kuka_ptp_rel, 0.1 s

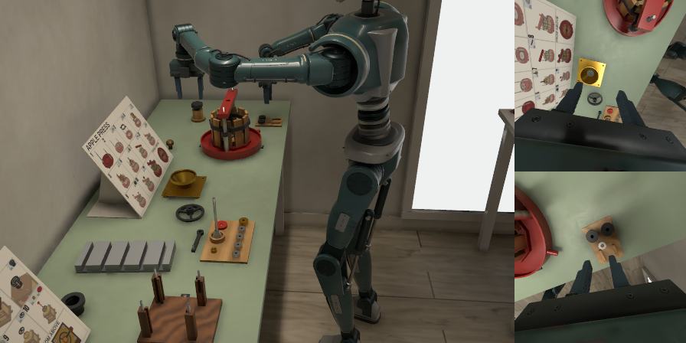R joints 74 45 -95 75 -97 72 22, 523 -302 121, -1 0 -100, 16 -99 0, 32. L joints 92 35 -85 74 -90 97 -31, 559 221 329, 0 1 -100, -94 -35 0, 62. Torso joints 496. Base. Camera -395 1560 973, 40 -76 -51, -89 -45 -4

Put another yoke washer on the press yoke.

R: PTP_REL {A1 -1.44, A2 -0.83, A3 -0.37, A4 -1.56, A5 -0.58, A6 -1.72, A7 -3.02}
L: PTP_REL {A1 0.03, A2 0.03, A3 0.01, A4 0.14, A5 0.00, A6 0.02, A7 0.11}
